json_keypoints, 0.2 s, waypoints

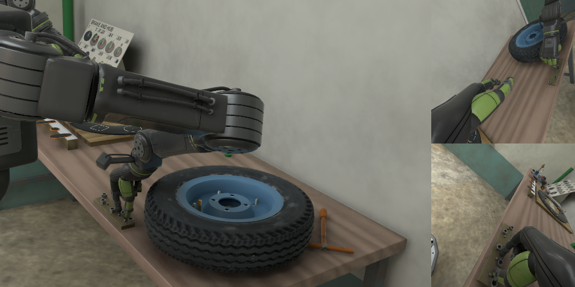R 376 21 26, 0 0 -100, 16 99 0, 12, tips 15 28 124, 16 65 126, 6 44 74, -10 40 66, -22 39 60. L 415 337 251, -1 -1 -100, -71 71 0, 32, tips 68 -88 86, 32 -130 110, 5 -139 115, -21 -130 111, -46 -110 96. Base. Camera -275 -885 607, 68 65 -34, 71 -70 7
{"right": {"points": [375.5, 20.7, 145.9, 373.0, 5.6, 25.8, 378.1, 36.7, 25.9], "thumb": [15.3, 27.9, 124.3], "index": [15.6, 65.0, 125.5], "middle": [6.3, 43.8, 74.3], "ring": [-9.9, 40.1, 66.2], "little": [-21.6, 39.1, 59.6]}, "left": {"points": [416.0, 338.7, 371.3, 396.6, 355.5, 251.2, 433.2, 319.0, 251.4], "thumb": [68.2, -87.9, 86.2], "index": [32.2, -129.9, 109.7], "middle": [5.5, -139.2, 115.4], "ring": [-21.2, -130.4, 110.5], "little": [-45.5, -110.3, 96.1]}, "base": [0.0, 0.0, 0.000]}

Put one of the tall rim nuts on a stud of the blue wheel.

{"right": {"points": [375.6, 20.6, 145.9, 373.6, 9.2, 25.9, 377.5, 33.1, 26.0], "thumb": [15.3, 32.9, 124.3], "index": [15.6, 60.0, 125.6], "middle": [6.3, 43.6, 74.0], "ring": [-9.9, 40.3, 66.4], "little": [-21.3, 39.2, 59.8]}, "left": {"points": [415.8, 338.7, 371.3, 396.5, 355.5, 251.3, 433.2, 318.9, 251.4], "thumb": [68.5, -87.2, 86.4], "index": [31.9, -130.4, 109.0], "middle": [5.6, -138.9, 116.1], "little": [-45.8, -110.8, 95.4]}}
